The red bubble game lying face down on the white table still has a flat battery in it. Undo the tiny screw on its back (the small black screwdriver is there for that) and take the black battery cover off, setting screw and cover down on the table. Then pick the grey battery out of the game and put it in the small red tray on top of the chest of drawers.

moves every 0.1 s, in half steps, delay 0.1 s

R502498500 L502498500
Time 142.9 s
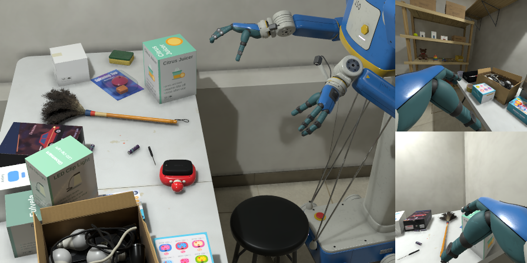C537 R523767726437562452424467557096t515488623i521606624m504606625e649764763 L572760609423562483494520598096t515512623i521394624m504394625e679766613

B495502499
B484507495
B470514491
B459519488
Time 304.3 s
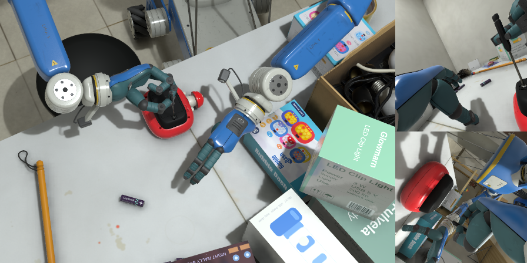C563 R508791413591519463538499592000t517536607i519553608m506545563e431748481 L520810387446576463529558576085t515503624i521403625m504403625e608772483

R503502499502460501500
R503502499500460500500
R503500499500462500500
R502500501502476501500
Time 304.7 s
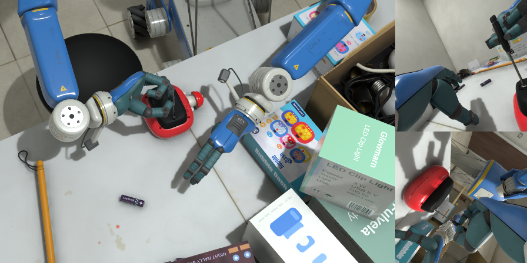C563 R508791413598518489511499599000t517536607i519553608m506545563e441754470 L520810387446576463529558576085t515503624i521403625m504403625e608772483

R501500503501490503500
hold
hold
hold
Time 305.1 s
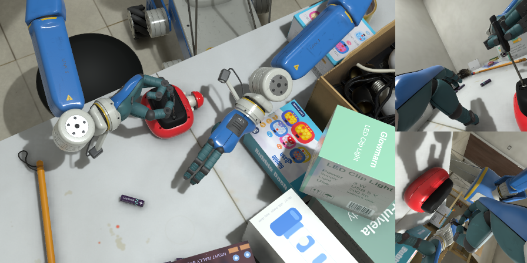C563 R508791414598519496504499600000t517536607i519553608m506545563e446755466 L520810387446576463529558576085t515503624i521403625m504403625e608772483

R503496503
R503494503500500500500
R501492503
R499490502
hold
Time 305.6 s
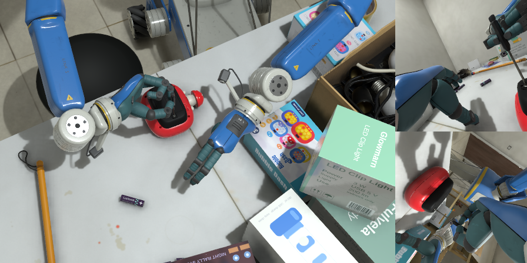C563 R509790414598519496504499600000t517536607i519553608m506545563e445755466 L520810387446576463529558576085t515503624i521403625m504403625e609772483

hold
hold
R503490503t504518490i503485489m500500499
R503486503t504514493i502488492
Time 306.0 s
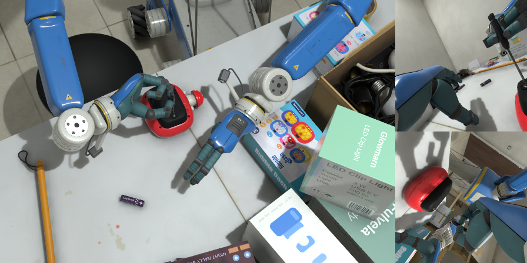C563 R508790414598519496504499600000t517536607i519553608m506545563e445754466 L520810387446576463529558576085t515503624i521403625m504403625e609772483

R501486503500506500500t504511495i502490494
R502488505500514500500t503508496i502492495
R501492507500532500500t502507497i501493496
R502494510497552501500t502506497i501494496
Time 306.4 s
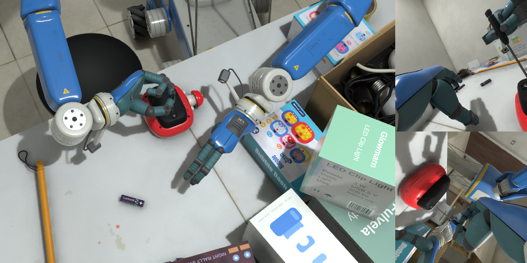C563 R509788414598519490511499599000t519537607i520554608m506545562e443753468 L520810387446576463529558576085t515503624i521403625m504403625e609772483

R504496511497572501500t501505497e418446590
R506494511498586499500t500505498i501495497
R507494510500592500500t500504498i501496497m500500501
R507496508500594500500
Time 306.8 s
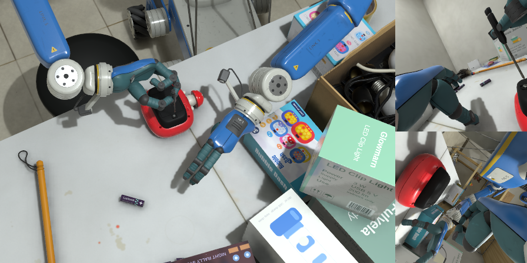C563 R509787413580519443558500581000t519536607i519554608m506545562e428743484 L520810387446576463529558576085t515503624i521403625m504403625e609772483

R507500508499584502500m500499502
R507502510500564504500
R506502507501552503500i501496498
R506500505500548500500m500500501
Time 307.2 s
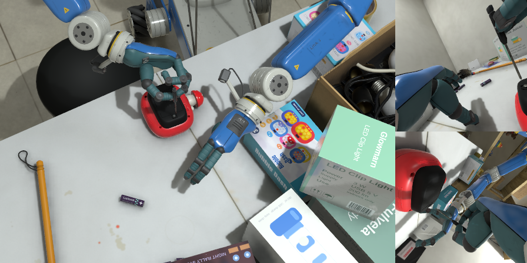C563 R509787413540520410591501541000t519536607i519554608m506544564e421736499 L520810387446576463529558576085t515503624i521403625m504403625e609772483

R506498507500548500500t500503499
R504496506499546502500m500500501e538696587
R503496503498548504500m500500501e570692573
R504498502499550502500e593668553
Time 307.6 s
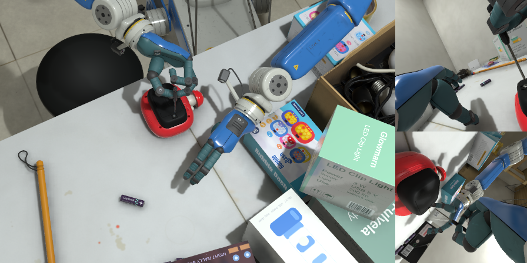C563 R508788413509520402600501509000t519536607i519554608m506544565e422766515 L520810387446576463529558576085t515503624i521403625m504403625e609772483

R506498501500548500500e599636533
R506498501500544500500
R504496502500532500500
R503496503500518500500
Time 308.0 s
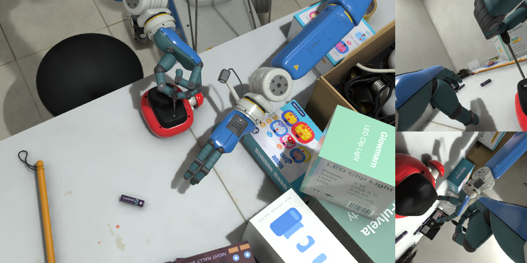C563 R508788413477520405597502477000t519536607i519554608m506544566e442795523 L520810387446576463529558576085t515503624i521403625m504403625e608772483

hold
hold
hold
hold
hold
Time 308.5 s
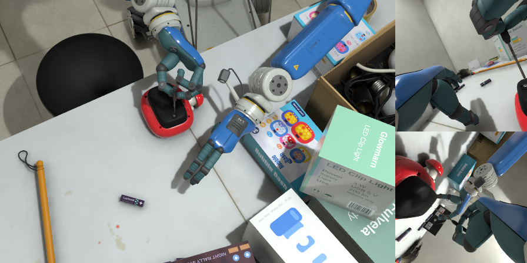C563 R508788413473520406596502473000t519536607i519554608m506544566e448800524 L520810387446576463529558576085t515503624i521403625m504403625e608772483

R501480503
R500466500
R494470493510504493500
R487486485519508487500
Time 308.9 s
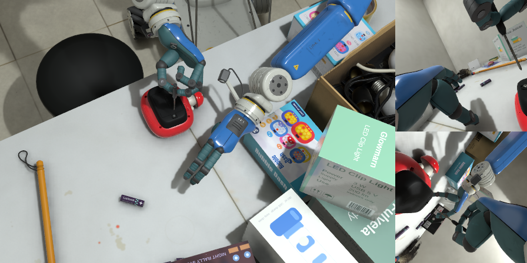C563 R508784413473520406596502472000t519536607i519554608m506544566e447799522 L520810387446576463529558576085t515503624i521403625m504403625e608772483

R481500478526510481500
R477506474531512481500
R475510473531512479500
R476510471531512479500
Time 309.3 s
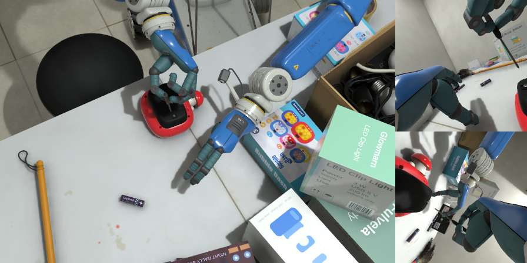C563 R503785408470541414594496465000t519536607i519554608m506544566e446798514 L520810387446576463529558576085t515503624i521403625m504403625e608772483

R475510473531512479500
R475508473531512479500
R475510473532512477500
R476510471531512479500
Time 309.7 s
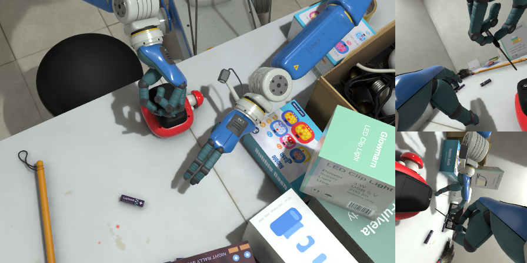C563 R498789403471564428589490456000t519536607i519554608m506544566e446795506 L520810387446576463529558576085t515503624i521403625m504403625e608772483

R476510471531510479500
R476510471531510479500
R476512471531512479500
R474510471531512479500
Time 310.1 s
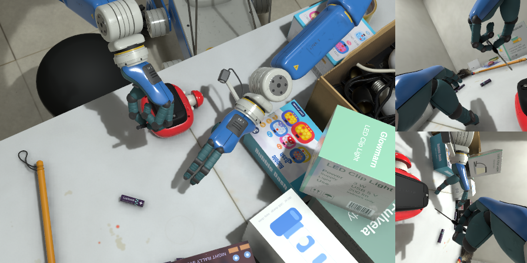C563 R493793397478582447584488447000t519536607i519554608m506544566e446792498 L520810387446576463529558576085t515503624i521403625m504403625e608772483

R474512471531512479500
R473512472531512479500
R471512472531512479500
R474514471531512479500
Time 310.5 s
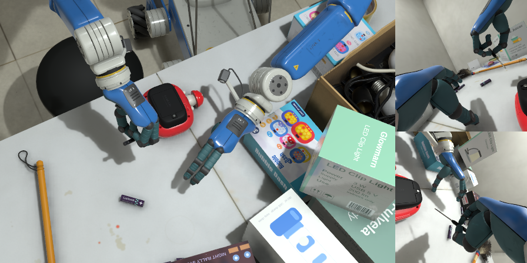C563 R487797392488594468577489437000t519536607i519554608m506544566e448789490 L520810387446576463529558576085t515503624i521403625m504403625e608772483

R477522472531512479500
R481534474531512479500
R486550478531512479500
R491564481531512479500
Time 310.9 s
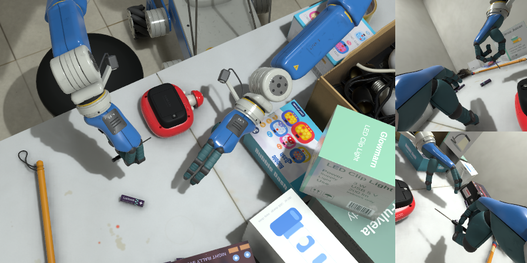C563 R483803386501600491570493429000t519536607i519554608m506544566e451786482 L520810387446576463529558576085t515503624i521403625m504403625e608772483

R494568484529510480500
R496566485527510484500
R498550490518508488500
R502532496510504493500
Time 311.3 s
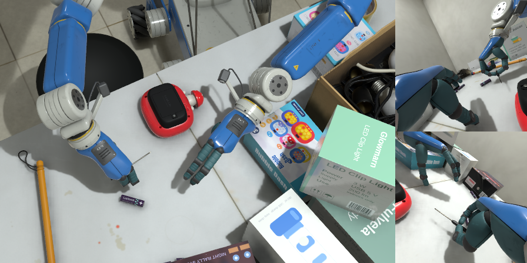C563 R482817384515598511564499423000t519536607i519554608m506544566e456785476 L520810387446576463529558576085t515503624i521403625m504403625e608772483

R500520500503502497500t499503499i500496497
R501514503
R501508503
hold
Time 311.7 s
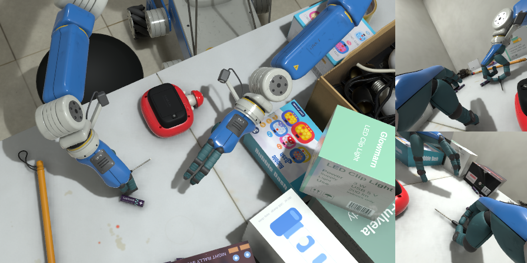C563 R482822383517598514563500422000t518536607i519554608m506544566e458785475 L520810387446576463529558576085t515503624i521403625m504403625e608772483

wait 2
R501500503
R501504503
hold
R501500503t500502499i501497498
